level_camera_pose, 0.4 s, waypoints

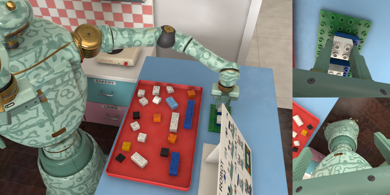R -316 490 375, 0 100 0, -80 0 -60, 110. L 287 915 786, 0 100 0, 97 0 -23, 30. Base. Camera 964, -4 73 69, 100 6 0
R421623344500600500420500440110 L572729446500600500597500477030 B500500500

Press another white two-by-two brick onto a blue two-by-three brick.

L572730447500600500597500477001 B500500499
